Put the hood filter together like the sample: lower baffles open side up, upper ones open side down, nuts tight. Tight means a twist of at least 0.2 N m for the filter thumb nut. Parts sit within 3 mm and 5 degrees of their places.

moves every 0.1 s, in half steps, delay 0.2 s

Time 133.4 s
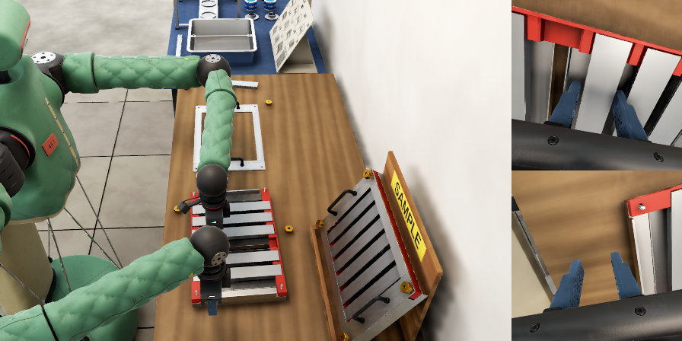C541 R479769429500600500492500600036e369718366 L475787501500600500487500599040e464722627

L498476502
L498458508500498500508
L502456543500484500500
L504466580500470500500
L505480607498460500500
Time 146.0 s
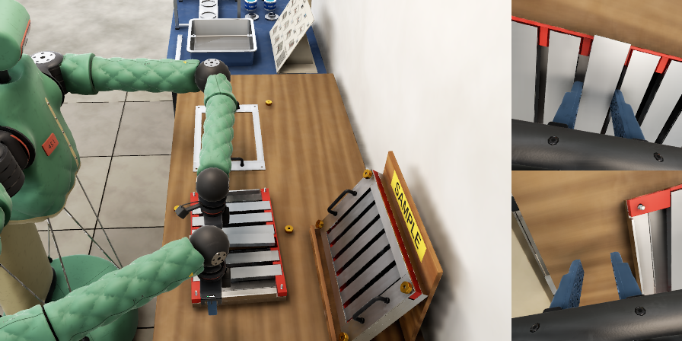C541 R479769430500600500492500600036e369718366 L474780488496600499488500599035e464720615

L507504504
L504504503500500498500
L500506502501500496500
L496508501
L496510501499500496500
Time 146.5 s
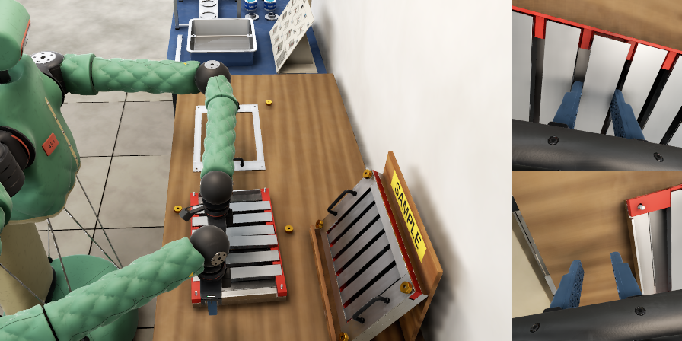C541 R479769430500600500492500600036e369718366 L476783489496600500487500599035e464722615

L496512501499500494500
L498512502501500494500
hold
L498500502
hold
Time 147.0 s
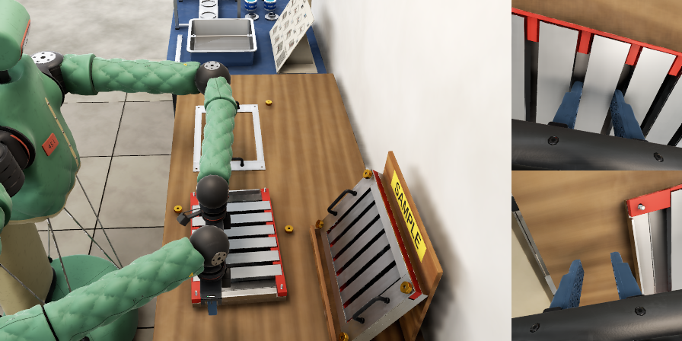C541 R479769430500600500492500600036e369718366 L476787489500600500488500599035e464722615

hold
L497498504500500500515
L497498504500500500505
hold
hold
hold
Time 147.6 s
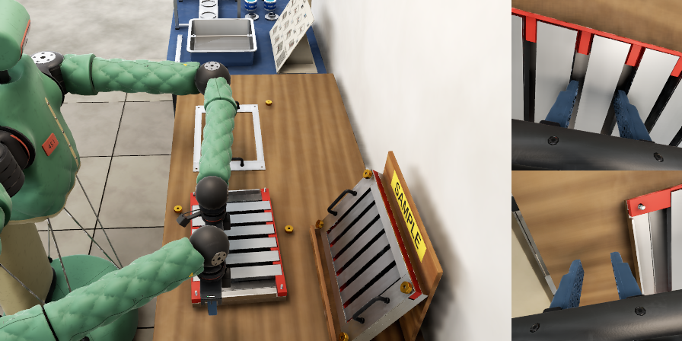C541 R479769429500600500492500600036e369718366 L476787489500600500488500599046e464722615

L500496502
L500492502
L498476502
R497496505 L496460507500500500495
R498496522 L497452538
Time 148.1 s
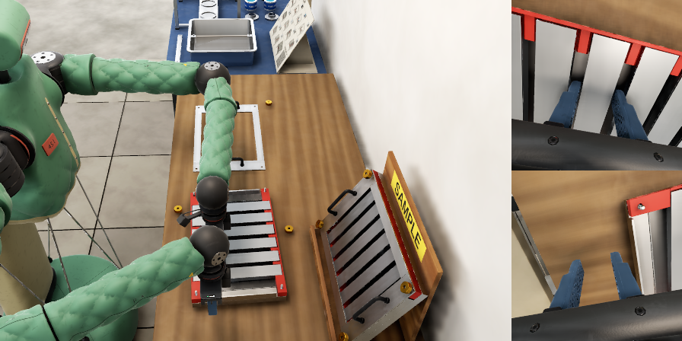C541 R479769430500600500492500600036e369718366 L476787489500600500488500599040e464722615

R497496544 L496456573
R495494575 L495470599
R495494595 L493484609
R496496603e564488525 L493494607
R493498607 L493496607500502500500
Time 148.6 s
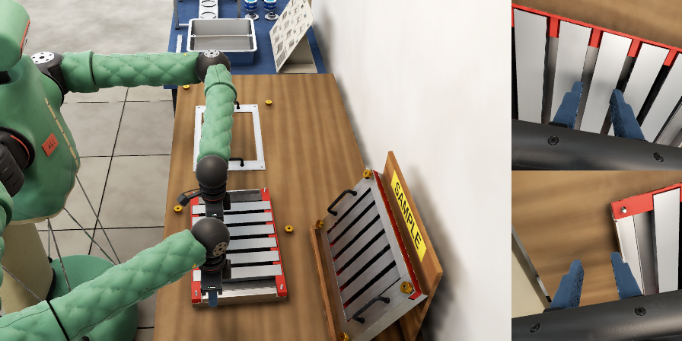C541 R479769438500600500492500600036e374718368 L475778502500600500487500599035e464717628

R493496609 L491498606
R492498611 L493496609
R494496611e580490540 L492498611e471500594
R494496611e582488547 L492498611
R494496611e584490551 L493496609
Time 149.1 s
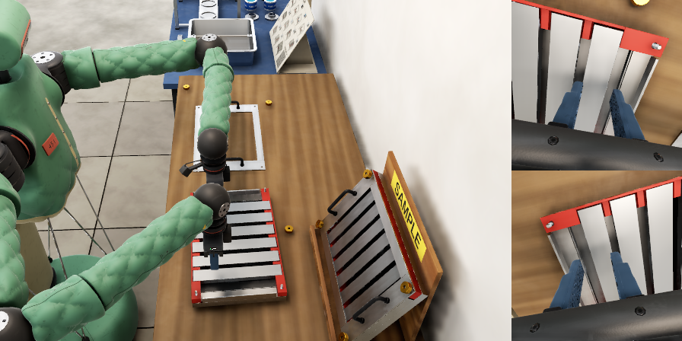C541 R478769466500600500492500600036e390715375 L474777530501600500489500599035e459717656

R495498609e583490555 L493496607
R494496611 L493498609502502502500
R494496611 L493498609
R492498611 L493496609
R493498609e581494573 L493498609500500500500e442504586
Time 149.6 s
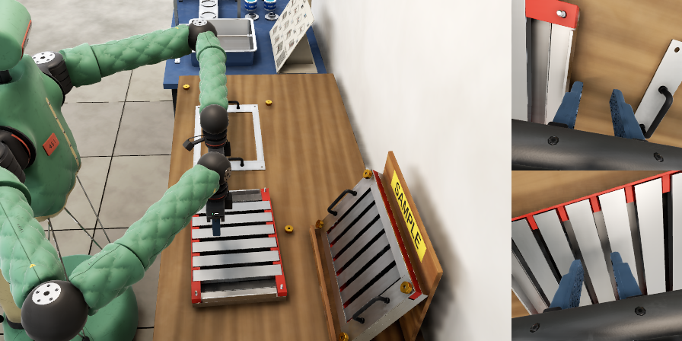C541 R477769495500600500492500600036e411711388 L472777559500600500489500599035e448717682

R494496611e581492577 L493498609
R495496609e579494585 L493496609
R493498609e575498586 L491498608500502500500
R495498609e572498590 L493498607
R495498609e569502593 L493498607
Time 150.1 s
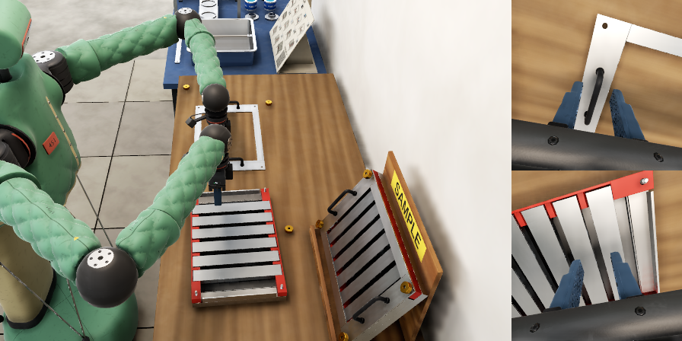C541 R476769527500600500492500600036e434708411 L471777590500600500490500599035e426718711

R495498609e564498596 L493496607
R493498605 L491498604
R493500607 L493496607
R495504605 L493496605502502500500
R495508605e547508603 L493496605e425504548
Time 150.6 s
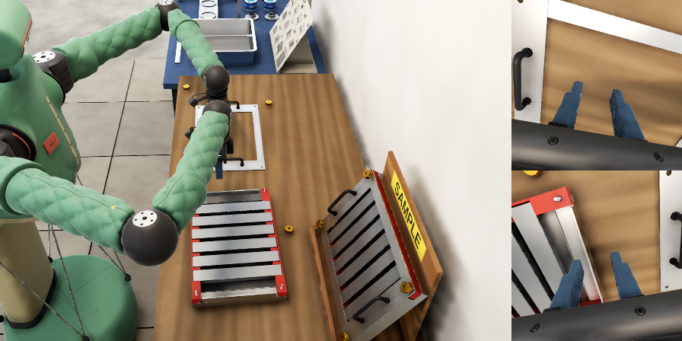C541 R475769553500600500492500600036e447706430 L470777616500600499490501600035e409719727

R495512597e540508598 L492498602e424502542
R494518591e536516595 L493496605e421504537
R495526564e525524568 L493496605e426508534
R497526534 L494496603e431508529
R498518512 L493496598e434506526
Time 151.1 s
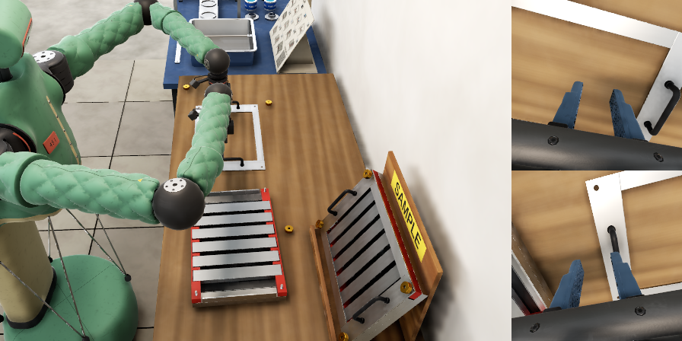C541 R474774582500600500492500600036e460708458 L468777647500600499491500600035e382720742

L492496592
L494496572500502498500
L496496552
L499496524
R498498498 L499496506502500500500
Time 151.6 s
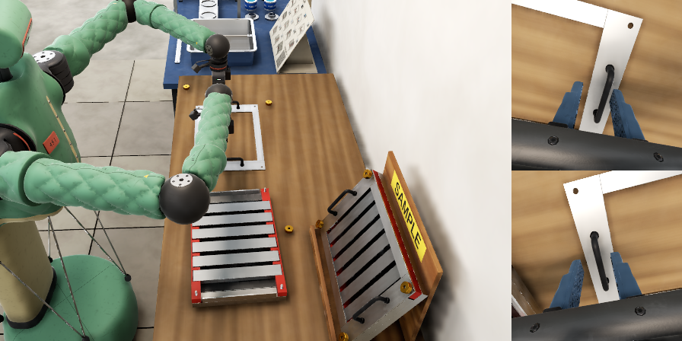C541 R474777585500600500492500600036e460710460 L467777671500600499492501600035e365722748

hold
L498496498
hold
hold
R496496497 L499496496
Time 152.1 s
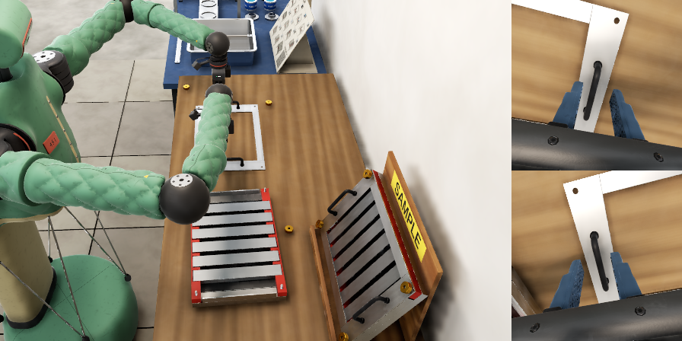C541 R474777585500600500492500600036e460710460 L467777673500600500492500600035e365722748

R497498495 L499496494
hold
R499498496
hold
hold
R506504501500502500500 L504504499
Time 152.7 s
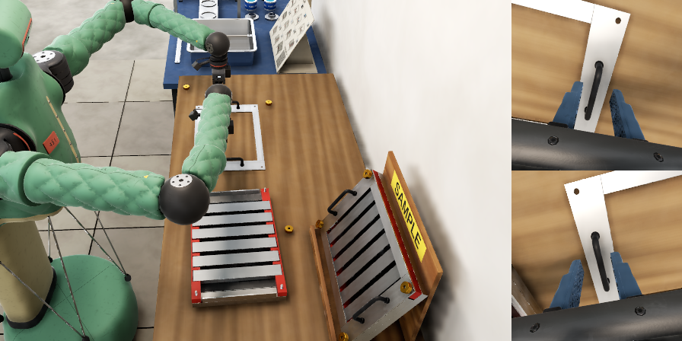C541 R474777585500600500492500600036e460710459 L467777673500600500492500600035e365722748

R512514502 L511514498
R510530500 L511530498
R502538498 L502540498
R498536498 L498534498
R496526499 L496524499
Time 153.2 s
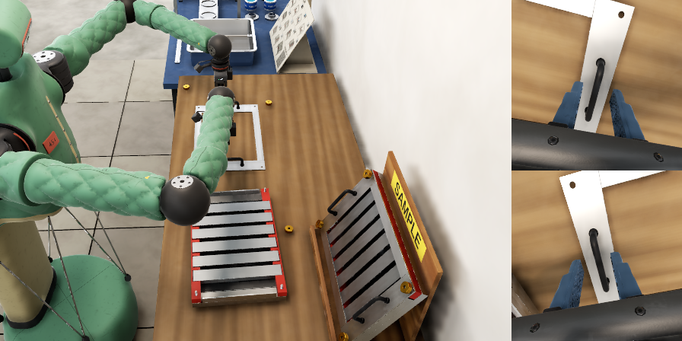C541 R476781585500600500493500600036e461712460 L469781673500600500492500600035e367723747

R496512499 L496512497
hold
L498496498
R498498498500500500465 L498496500500500500464
hold
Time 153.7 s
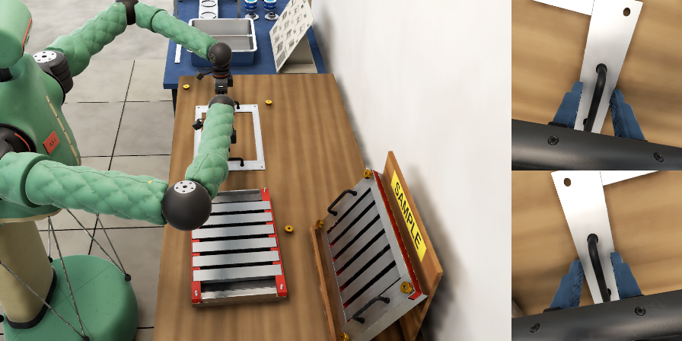C541 R476787585500600500492500600036e461716461 L469787673500600500492500600035e367724747

L498496498
hold
hold
hold
R498494498 L498492498
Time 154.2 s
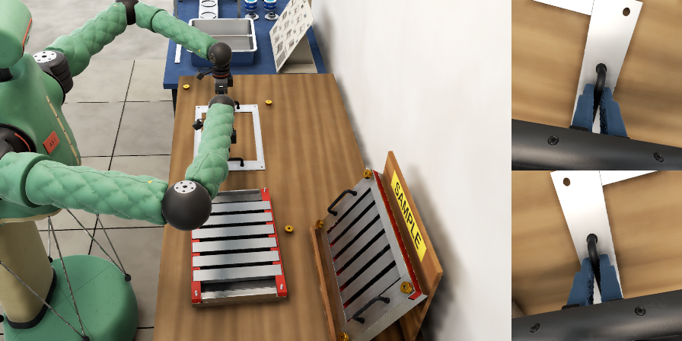C541 R476787585500600500492500600010e461716461 L469787673500600500492500600009e367724747

R499476494e501490506 L499476496
R499456485e497476495 L499456485
R498440459 L496440460
R497438432 L495436432e548484485
R499446410 L497446412e566482476
R499460400500500500500 L497460400500500500500e573484474
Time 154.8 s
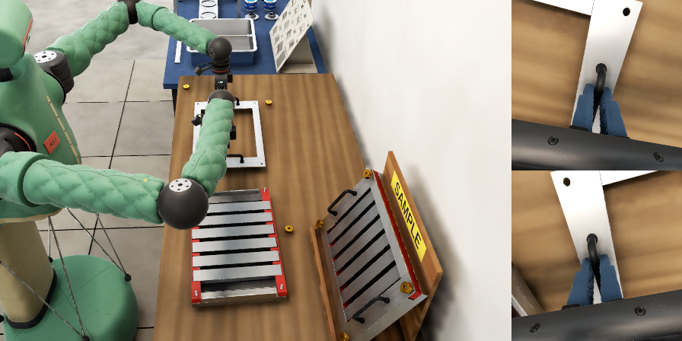C541 R476777578500600500492500600010e458710452 L469777665500600500492500600009e372722746

R501476394 L497476393e582488465
R500482396500500500500 L498482396500500500500
R498488396 L496488397
R497488391e450504415 L495488393
R497492393e449504420 L495492393
